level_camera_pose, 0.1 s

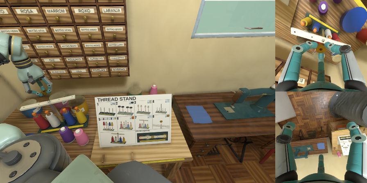R 456 130 -18, 0 100 0, -82 0 57, 142, tips 0 -82 147, 71 41 147, -71 41 147. L -491 386 455, 1 100 0, -36 0 -93, 23, tips 0 19 147, 17 -10 146, -18 -10 146. Base. Camera 1534, 0 65 76, 100 0 0
R614532245500600500418500557142t500500500i500500500m500500500 L377597364501600500464500407023t500500500i500500500m500500500 B500500500

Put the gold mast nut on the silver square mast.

L373606365500600501465501406009t500491497i489505495m511507494
